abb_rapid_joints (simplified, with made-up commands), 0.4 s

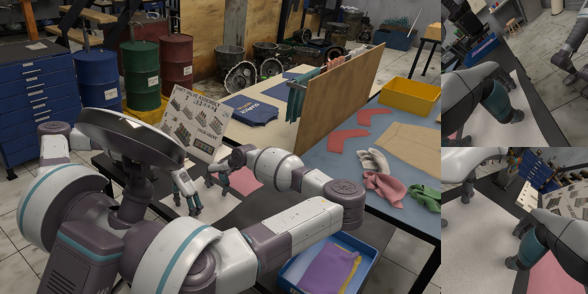R joints 128 33 -102 103 97 -42 -12, 704 71 22, 1 0 -100, 20 98 0, 64, tips 21 16 153, 30 100 154, 6 100 154. L joints 113 60 -85 127 105 -60 -43, 524 113 22, 0 0 -100, 21 98 0, 64, tips 21 -16 153, 30 -100 154, 6 -101 155. Torso joints 291. Base. Camera -274 -463 941, 74 40 -53, 50 -86 5
T_ROB_R: MoveAbsJ [128.3,32.8,-102.2,103.0,96.9,-42.4,-12.4], v10, fine, tool0;
T_ROB_R: g_MoveTo 63.7;
T_ROB_R: Set_thumb [21.0,16.1,153.0];
T_ROB_R: Set_index [29.8,100.1,154.2];
T_ROB_R: Set_middle [5.7,100.2,154.2];
T_ROB_L: MoveAbsJ [112.9,60.5,-85.3,126.8,105.1,-59.7,-42.6], v10, fine, tool0;
T_ROB_L: g_MoveTo 64.3;
T_ROB_L: Set_thumb [21.5,-15.8,153.1];
T_ROB_L: Set_index [29.7,-100.4,154.4];
T_ROB_L: Set_middle [5.7,-100.6,154.8];
Set_torso [290.6];
Set_base [0.0,0.0,0.0];

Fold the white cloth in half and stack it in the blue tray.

T_ROB_R: MoveAbsJ [127.7,32.7,-102.3,102.7,96.5,-42.1,-12.5], v20, fine, tool0;
T_ROB_R: g_MoveTo 64.0;
T_ROB_R: Set_thumb [21.1,15.9,153.0];
T_ROB_R: Set_index [29.7,100.3,154.2];
T_ROB_L: MoveAbsJ [112.4,60.4,-85.4,126.5,104.7,-59.4,-42.9], v10, fine, tool0;
T_ROB_L: g_MoveTo 64.1;
T_ROB_L: Set_thumb [21.6,-16.5,153.1];
T_ROB_L: Set_index [29.7,-99.8,154.4];
T_ROB_L: Set_middle [5.8,-100.1,154.7];
Set_base [0.0,-0.1,0.0];
